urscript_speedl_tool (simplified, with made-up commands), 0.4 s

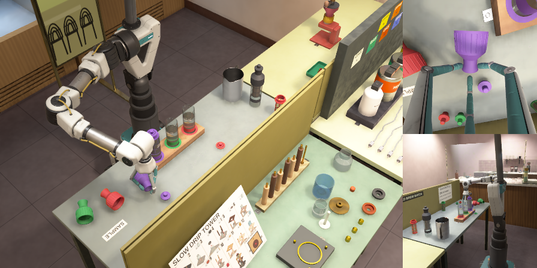R -239 1511 1090, 0 100 0, 100 0 2, 37, tips 0 -27 199, 23 15 200, -18 10 199. Base. Camera 1546, -1 73 68, 100 1 0

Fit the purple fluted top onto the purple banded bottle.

speedl(in_tool([0.004, -0.003, -0.018, 0.00, 0.00, 0.00]), a=5)
rq_move(223)
set_thumb([0.000, 0.000, 0.000])
set_index([0.000, 0.000, 0.000])
set_middle([0.000, 0.000, 0.000])
set_base([0.000, 0.000, 0.000])
